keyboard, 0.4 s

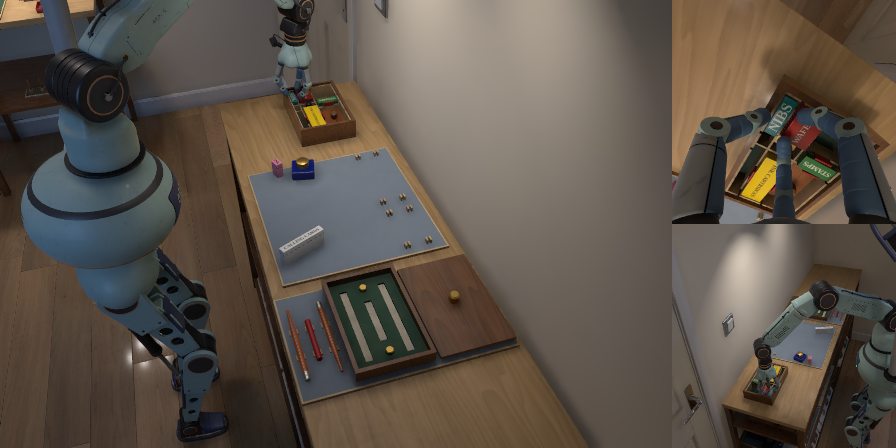R -148 884 1548, -9 100 1, 96 9 27, 34, tips 0 -25 147, 21 13 146, -21 12 147. Base. Camera 952, -2 67 74, 100 3 0

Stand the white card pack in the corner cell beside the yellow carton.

> r7 z6 thumb 0 -2 -1 index 3 1 0 middle -3 2 0
